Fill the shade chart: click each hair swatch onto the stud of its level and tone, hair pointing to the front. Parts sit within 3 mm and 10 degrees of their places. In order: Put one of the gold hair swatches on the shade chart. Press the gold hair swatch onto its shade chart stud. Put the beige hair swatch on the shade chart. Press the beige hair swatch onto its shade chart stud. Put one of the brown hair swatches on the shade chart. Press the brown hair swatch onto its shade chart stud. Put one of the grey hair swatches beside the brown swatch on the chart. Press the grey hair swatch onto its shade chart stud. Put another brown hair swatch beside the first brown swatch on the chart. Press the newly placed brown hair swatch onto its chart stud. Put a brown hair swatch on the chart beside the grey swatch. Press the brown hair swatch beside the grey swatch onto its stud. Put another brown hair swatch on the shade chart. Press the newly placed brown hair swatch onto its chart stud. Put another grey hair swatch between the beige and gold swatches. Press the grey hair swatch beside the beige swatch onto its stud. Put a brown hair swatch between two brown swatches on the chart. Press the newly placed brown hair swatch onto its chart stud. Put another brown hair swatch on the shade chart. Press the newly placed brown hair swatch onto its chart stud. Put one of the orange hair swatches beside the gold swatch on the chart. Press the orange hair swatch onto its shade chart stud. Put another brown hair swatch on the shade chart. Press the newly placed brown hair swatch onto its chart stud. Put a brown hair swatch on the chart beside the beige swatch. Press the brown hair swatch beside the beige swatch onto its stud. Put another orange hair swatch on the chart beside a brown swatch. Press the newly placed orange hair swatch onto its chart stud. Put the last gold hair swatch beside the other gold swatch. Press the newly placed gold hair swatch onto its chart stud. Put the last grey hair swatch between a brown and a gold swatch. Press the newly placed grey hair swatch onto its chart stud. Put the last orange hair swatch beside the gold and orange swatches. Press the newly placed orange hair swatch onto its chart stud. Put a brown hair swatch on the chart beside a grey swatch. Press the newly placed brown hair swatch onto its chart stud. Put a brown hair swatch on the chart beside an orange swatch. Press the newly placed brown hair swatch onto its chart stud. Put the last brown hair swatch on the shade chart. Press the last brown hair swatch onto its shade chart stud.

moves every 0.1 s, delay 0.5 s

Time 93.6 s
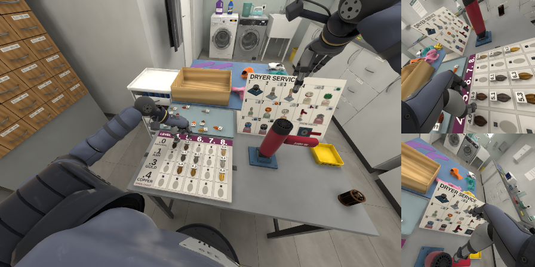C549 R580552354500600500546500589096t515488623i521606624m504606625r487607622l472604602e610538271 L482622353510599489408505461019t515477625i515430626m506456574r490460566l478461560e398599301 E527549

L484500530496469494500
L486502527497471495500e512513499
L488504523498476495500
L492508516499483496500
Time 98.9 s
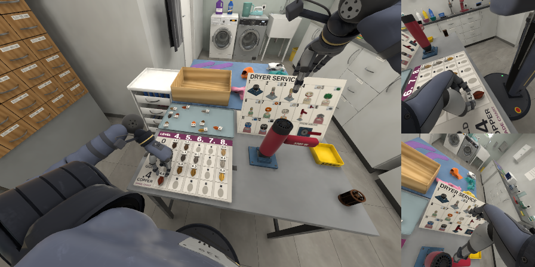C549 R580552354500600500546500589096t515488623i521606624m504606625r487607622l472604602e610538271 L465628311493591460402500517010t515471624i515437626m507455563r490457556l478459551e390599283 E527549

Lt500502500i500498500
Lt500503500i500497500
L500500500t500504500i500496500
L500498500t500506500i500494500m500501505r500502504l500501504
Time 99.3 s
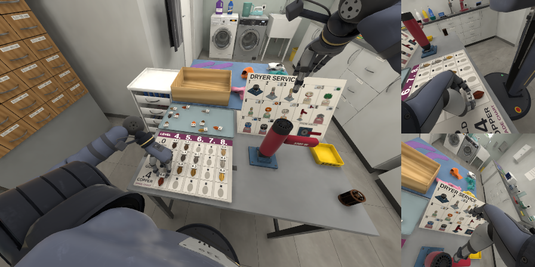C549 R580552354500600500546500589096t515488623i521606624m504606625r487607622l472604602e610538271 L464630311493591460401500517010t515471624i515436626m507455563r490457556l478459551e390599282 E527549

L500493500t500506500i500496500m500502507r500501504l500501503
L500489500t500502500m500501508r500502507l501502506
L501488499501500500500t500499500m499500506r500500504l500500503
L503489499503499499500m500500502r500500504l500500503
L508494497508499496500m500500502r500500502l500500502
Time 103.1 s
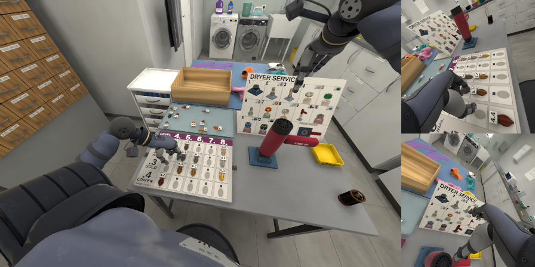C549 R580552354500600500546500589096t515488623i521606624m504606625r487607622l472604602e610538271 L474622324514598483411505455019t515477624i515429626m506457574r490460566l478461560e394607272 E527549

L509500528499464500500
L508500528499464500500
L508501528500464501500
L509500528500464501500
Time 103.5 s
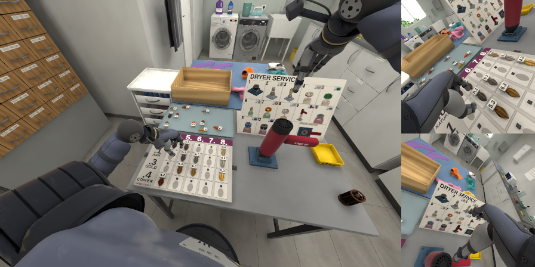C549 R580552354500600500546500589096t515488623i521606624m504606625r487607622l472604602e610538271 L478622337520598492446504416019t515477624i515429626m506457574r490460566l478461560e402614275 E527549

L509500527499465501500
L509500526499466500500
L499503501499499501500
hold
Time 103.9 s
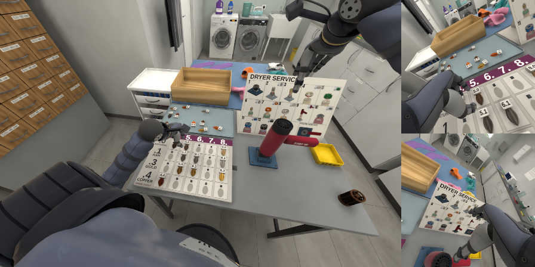C549 R580552354500600500546500589096t515488623i521606624m504606625r487607622l472604602e610538271 L482622348522598500491502400019t515477624i515429626m506457574r490460566l478461560e418623285 E527549

hold
hold
hold
Le495497503
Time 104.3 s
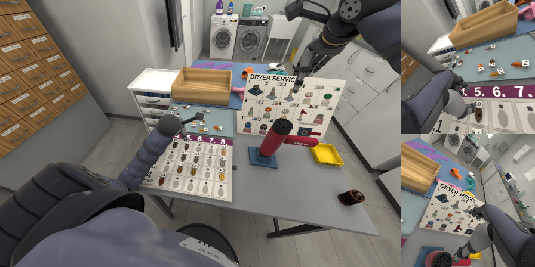C549 R580552354500600500546500589096t515488623i521606624m504606625r487607622l472604602e610538272 L484622357520598508529502404019t515477624i515429626m506457574r490460566l478461560e430626292 E527549

Le481488512
Le469478520
L500501502
hold
L500502501
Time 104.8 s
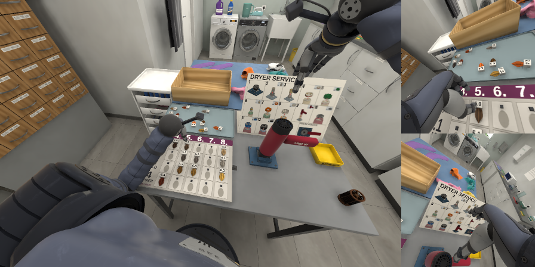C549 R580552354500600500546500589096t515488623i521606624m504606625r487607622l472604602e610538272 L484622357519598508530502405019t515477624i515429626m506457574r490460566l478461560e431626293 E527549

hold
hold
B497500500
B488500500
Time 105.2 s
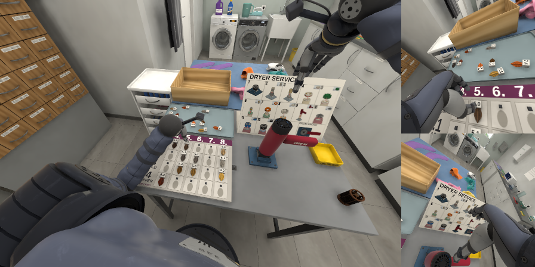C549 R580552354500600500546500589096t515488623i521606624m504606625r487607622l472604602e610538272 L484622357519598508530502405019t515477624i515429626m506457574r490460566l478461560e429625294 E527549

B476500500
B472500501
B481500501
hold
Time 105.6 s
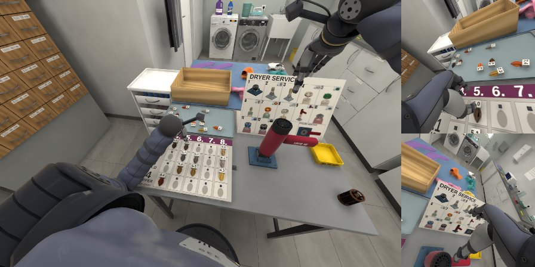C549 R580552354500600500546500589096t515488623i521606624m504606625r487607622l472604602e610538272 L484623356519598508530502405019t515477624i515429626m506457574r490460566l478461560e429625293 E527549

hold
hold
hold
hold
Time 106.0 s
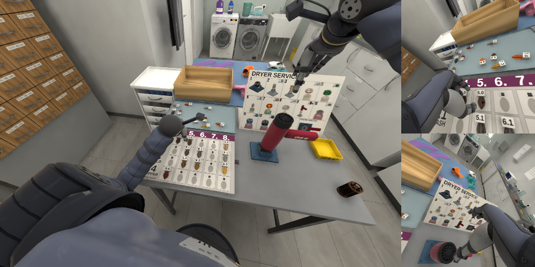C549 R580552354500600500546500589096t515488623i521606624m504606625r487607622l472604602e611538273 L485622356519598508530502405019t515477624i515429626m506457574r490460566l478461560e431625295 E527549

hold
hold
hold
hold
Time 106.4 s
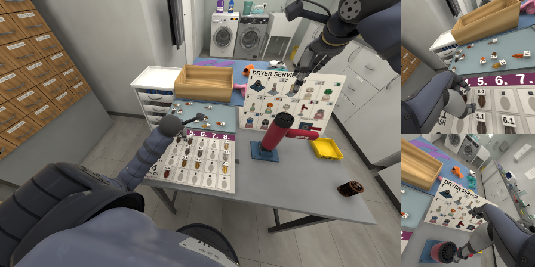C549 R580553354500600499546501589096t515488623i521606624m504606625r487607622l472604602e609538270 L484623356519598507530501405019t515477624i515429626m506457574r490460566l478461560e429625291 E527549

hold
Le492495505
Le477484515
Le468475521
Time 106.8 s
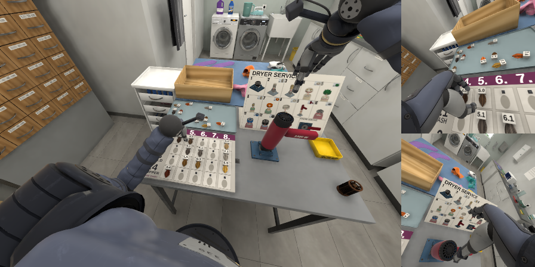C549 R580552354500600500546500589096t515488623i521606624m504606625r487607622l472604602e610538271 L484623356519598507530501405019t515477624i515429626m506457574r490460566l478461560e430625292 E527549

Le468471523
L500499500e471469523
Le474467522
Le477465521
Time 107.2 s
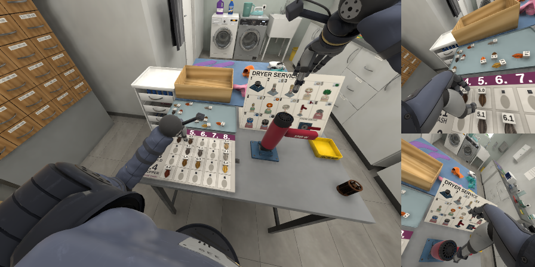C549 R580552354500600500546500589096t515488623i521606624m504606625r487607622l472604602e610538271 L484623356519598507530502405019t515477624i515429626m506457574r490460566l478461560e428624294 E527549

Le480465520
Le484466519
Le487466517
Le490467516
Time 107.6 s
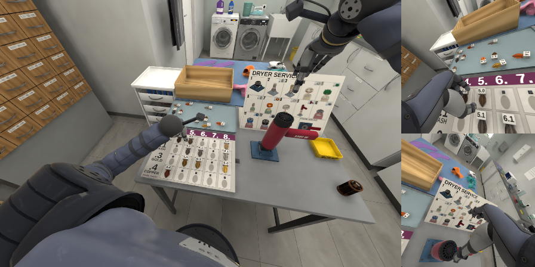C549 R580552354500600500546500589096t515488623i521606624m504606625r487607622l472604602e610538271 L484623356519598508530502405019t515477624i515429626m506457574r490460566l478461560e415612303 E527549

Le492469514
Le494472512
Le496473511
Le497475510
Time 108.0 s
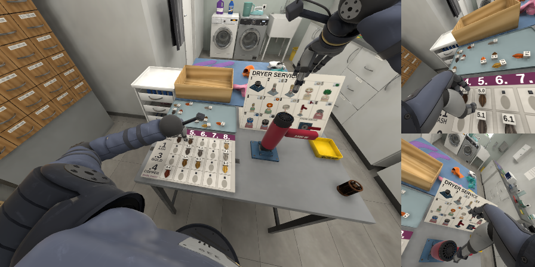C549 R580552354500600500546500589096t515488623i521606624m504606625r487607622l472604602e610538271 L484623356519598507530502405019t515477624i515429626m506457574r490460566l478461560e406597312 E527549

Le499477509
L500499500500500500500e500479508
Le500478508
Le501480507
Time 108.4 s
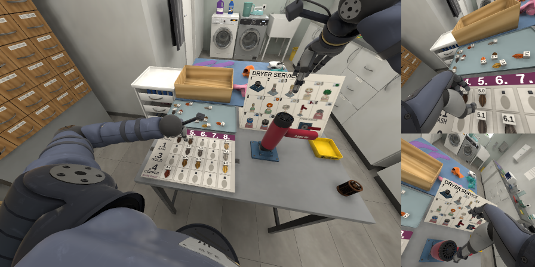C549 R580552354500600500546500589096t515488623i521606624m504606625r487607622l472604602e610538271 L484623356519598507530501405019t515477624i515429626m506457574r490460566l478461560e403584318 E527549

Le502482506
Le502482506
Le502484505
hold
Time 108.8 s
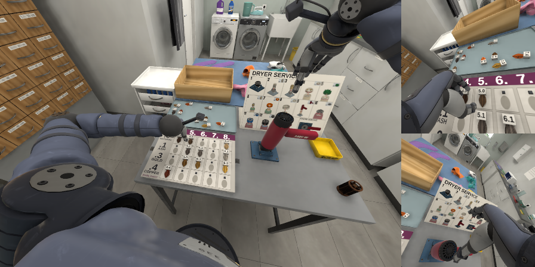C549 R580552354500600500546500589096t515488623i521606624m504606625r487607622l472604602e610538271 L484623356519598507530502405019t515477624i515429626m506457574r490460566l478461560e402574322 E527549

hold
hold
L500500500
hold
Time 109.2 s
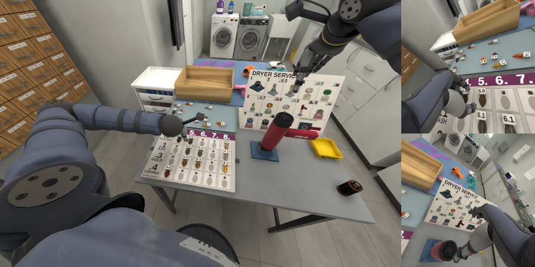C549 R580552354500600500546500589096t515488623i521606624m504606625r487607622l472604602e610538271 L484623356519598507530501405019t515477624i515429626m506457574r490460566l478461560e403565325 E527549

L500499501500499500500
L501498502500498500500
L503498506500494500500
L505499513500488500500
L508499521500480500500
L511499528500473500500e538507523
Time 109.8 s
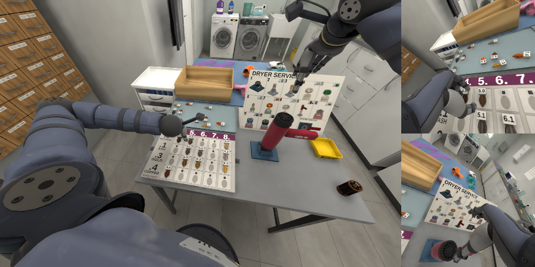C549 R580552354500600500546500589096t515488623i521606624m504606625r487607622l472604602e610538271 L484623356519598507530501405019t515477624i515429626m506457574r490460566l478461560e403563326 E527549

L513500533500469500500e545506524
L514500535500466500500
L514500536500465500500
L514500536500465500500
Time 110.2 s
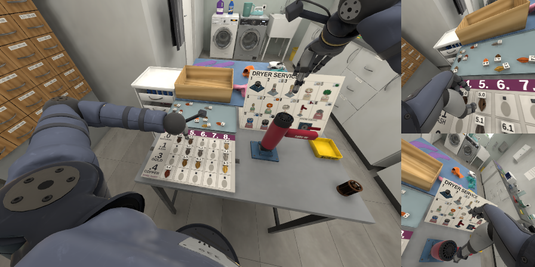C549 R580552354500600500546500589096t515488623i521606624m504606625r487607622l472604602e610538271 L485622359518598509539501408019t515477624i515429626m506457574r490460566l478461560e407564329 E527549

L514500534501467500500
L512502531501471500500
L509506524501477500500e537502504
L505510515500485500500
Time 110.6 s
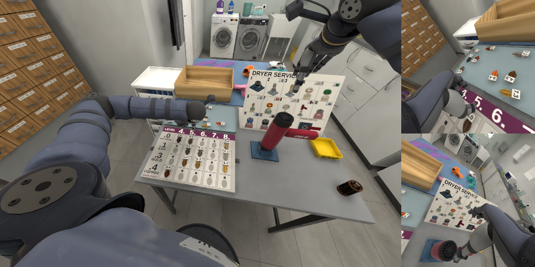C549 R580552354500600500546500589096t515488623i521606624m504606625r487607622l472604602e610538271 L490622371514598515571501430019t515477624i515429626m506457574r490460566l478461560e425567338 E527549

L502511509501492500500
L500510504501496500500
L499507501
hold
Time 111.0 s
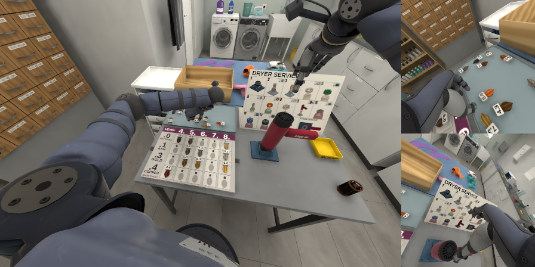C549 R580552354500600500546500589096t515488623i521606624m504606625r487607622l472604602e610538271 L496622389504598520598500479019t515477624i515429626m506457574r490460566l478461560e446571343 E527549

hold
hold
L501505501500501499500
L501509501
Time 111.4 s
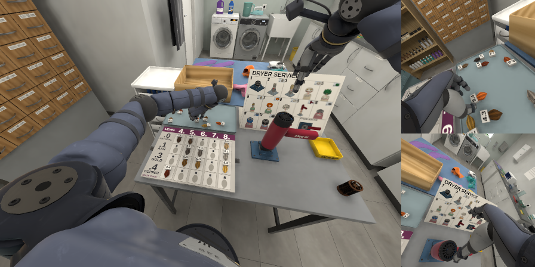C549 R580552354500600500546500589096t515488623i521606624m504606625r487607622l472604602e610538271 L498627393500598521600501495019t515477624i515429626m506457574r490460566l478461560e454572343 E527549

L501511501500501500500
L500510500
hold
Lt500496500i500505500
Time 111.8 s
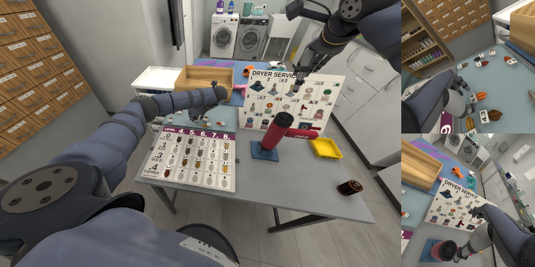C549 R580552354500600500546500589096t515488623i521606624m504606625r487607622l472604602e610538271 L497627393501598521600500495019t515477624i515429626m506457574r490460566l478461560e454573343 E527549

Lt500495500i500506500
L500499500i500506500
Lt500496500i500507500
L500498500t500496500i500506500
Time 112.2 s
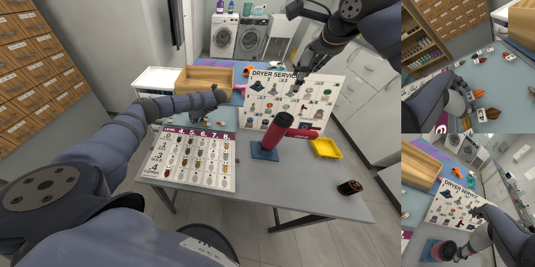C549 R580552354500600500546500589096t515488623i521606624m504606625r487607622l472604602e610538271 L498632394501598521600500494019t515477624i515429626m506457574r490460566l478461560e455575343 E527549

L500493500t500499500i500503499
L500488499500501500500t501495499i501506498m500500499r500500499l500499499
L501482496500504500500t501490497i502510496m500500497r500500497l501499498
L503479492500509500500t501487496i502511496l501499497
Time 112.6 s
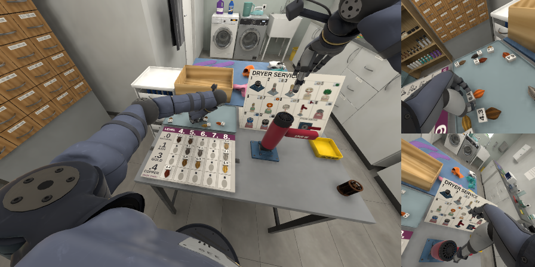C549 R580552354500600500546500589096t515488623i521606624m504606625r487607622l472604602e610538271 L498632394501598521600500494012t515473624i515434626m506457574r490460566l478461560e455575343 E527549

L505483485500516500500m500500497r500500497e482489501
L506489479500523500500t501487497i501511497m500500497r500500497l501500498
L508495473499529500500t501488497m500500497r500500497l500500498
L510498470499533500500m500500497r500500497l500500498
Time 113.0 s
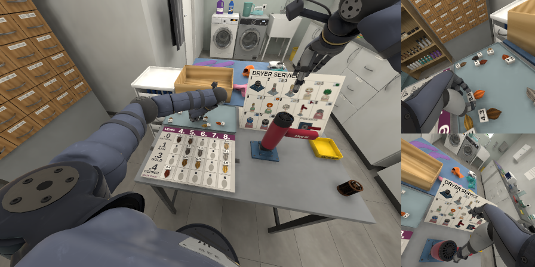C549 R580552354500600500546500589096t515488623i521606624m504606625r487607622l472604602e610538271 L498628393502598521600500492011t515473625i515437626m506457574r490460566l478461559e454574343 E527549

L510500469500535500500
L510500469500536500500m500500497r500499497l500499498e473492496
L511500469500536500500
L511500469500535500500
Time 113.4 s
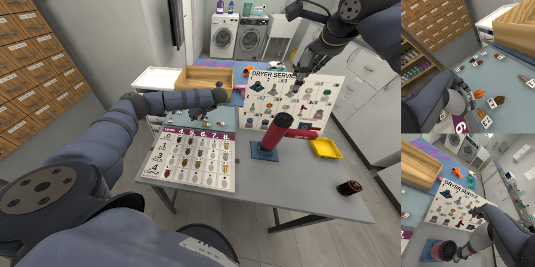C549 R580552354500600500546500589096t515488623i521606624m504606625r487607622l472604602e610538271 L501622386508598520594500465009t515471624i515437625m507456570r490460562l479460556e447570343 E527549

L511500469499535500500m500500497r499499498l500499498
L511500469499535499500
L511500470499535499500e478493492
L511500470500535500500m500499499r500499499e480491493
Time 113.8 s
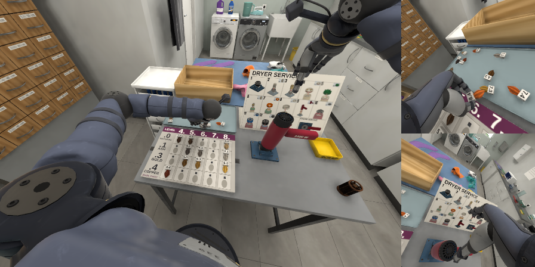C549 R580552354500600500546500589096t515488623i521606624m504606625r487607622l472604602e610538271 L506622372516598513562500422009t515471624i515437625m507456567r490459559l479460554e435568342 E527549

L512499470500535500500
L512500469499535500500
L512500469499536499500
L512499469500536499500
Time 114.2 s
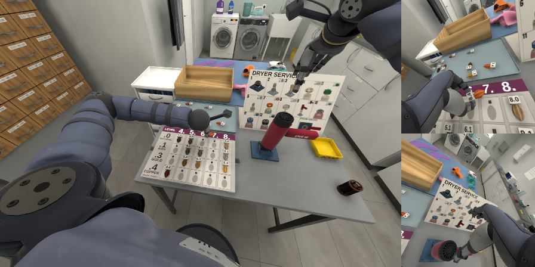C549 R580552354500600500546500589096t515488623i521606624m504606625r487607622l472604602e610538271 L511622358521598502513500401009t515471624i515437625m507456563r490458557l478458552e425566339 E527549

L512499470500535500500e496492499
L512500470499535500500e501490502
L513500469499535500500e506490505
L513500469500535500500
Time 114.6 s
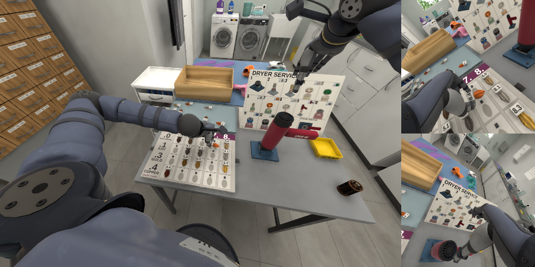C549 R580552354500600500546500589096t515488623i521606624m504606625r487607622l472604602e610538271 L516622344518598492460499408010t515471624i515437625m507455563r490457556l478458551e418564336 E527549

L512500469500536500500
L512500469499535499500
L512501473499531499500
L510504476500527500500
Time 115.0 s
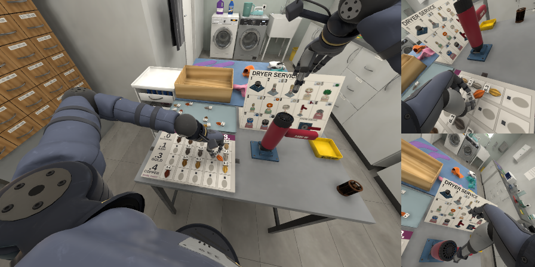C549 R580552354500600500546500589096t515488623i521606624m504606625r487607622l472604602e610538271 L521622330511598483419499442010t515471624i515437625m507455563r490457556l478458551e416561335 E527549

L506508483500520500500
L503512489500512500500
L501511494500506500500
L500509498
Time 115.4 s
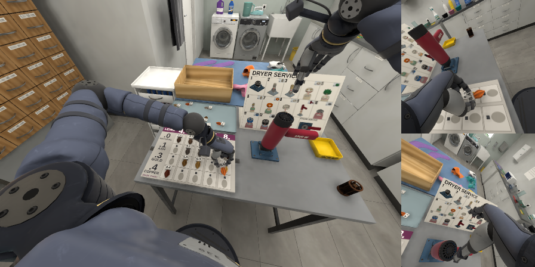C549 R580552354500600500546500589096t515488623i521606624m504606625r487607622l472604602e610538271 L526622316502598479400500491010t515471624i515437625m507455563r490457556l478458551e423558339 E527549

L500505500e501498501
Le500496501
hold
hold
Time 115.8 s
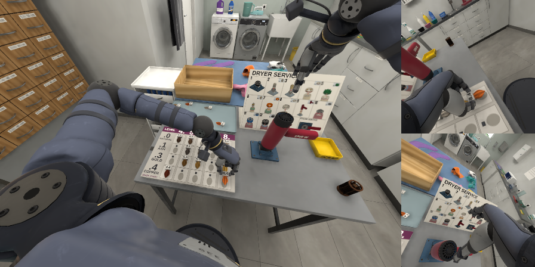C549 R580552354500600500546500589096t515488623i521606624m504606625r487607622l472604602e610538271 L528625309496598479401500517010t515471624i515437625m507455563r490457556l478458551e430559342 E527549

L500503499499501500500
L500506499
L500506500
L500505500t500491498i501509498
